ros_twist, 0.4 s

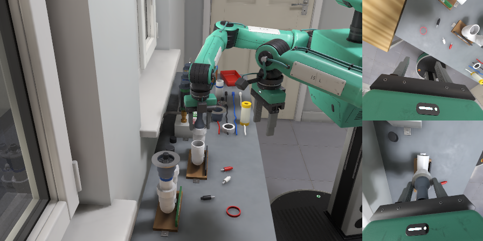R 640 25 147, -1 0 -100, -100 2 1, 53. L 523 325 312, 0 -1 -100, 11 -99 1, 70. Base. Camera 909 1187 828, -15 -86 -48, -99 17 1

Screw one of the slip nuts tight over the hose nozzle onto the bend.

right_twist: {linear: {x: -0.001, y: -0.001, z: -0.001}, angular: {x: -0.01, y: 0.00, z: -1.01}}
right_gripper: {position: 0.047}
left_twist: {linear: {x: 0.000, y: 0.000, z: 0.000}, angular: {x: 0.00, y: 0.00, z: 0.00}}
left_gripper: {position: 0.070}
cmd_vel: {linear: {x: 0.000, y: 0.000}, angular: {z: 0.000}}
